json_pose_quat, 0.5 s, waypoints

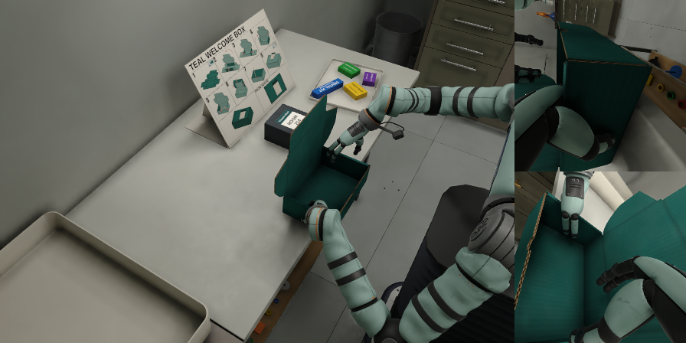R 470 -12 960, 12 -6 -99, 61 79 3, 62, tips 13 1 104, 18 76 105, 3 76 105. L 492 177 870, 57 -3 -82, 0 100 -4, 4, tips 12 -31 103, 18 -47 104, 3 -48 105. Base. Camera 225 883 1860, 35 -58 -73, -86 -51 0
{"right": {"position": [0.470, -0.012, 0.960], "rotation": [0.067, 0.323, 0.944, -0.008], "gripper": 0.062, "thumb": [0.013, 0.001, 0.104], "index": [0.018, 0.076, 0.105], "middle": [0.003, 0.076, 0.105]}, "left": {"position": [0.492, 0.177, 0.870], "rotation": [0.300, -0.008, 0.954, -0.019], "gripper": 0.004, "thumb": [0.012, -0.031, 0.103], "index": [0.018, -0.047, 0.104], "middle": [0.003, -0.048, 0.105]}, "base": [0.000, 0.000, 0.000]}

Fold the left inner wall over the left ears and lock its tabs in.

{"right": {"position": [0.422, -0.111, 0.977], "rotation": [0.124, 0.315, 0.940, -0.039], "thumb": [0.013, 0.002, 0.104], "index": [0.018, 0.077, 0.105], "middle": [0.003, 0.077, 0.105]}, "left": {"position": [0.540, 0.193, 0.868], "rotation": [0.297, 0.000, 0.955, -0.022], "gripper": 0.000, "thumb": [0.014, -0.045, 0.098], "index": [0.017, -0.038, 0.100], "middle": [0.003, -0.043, 0.102]}}
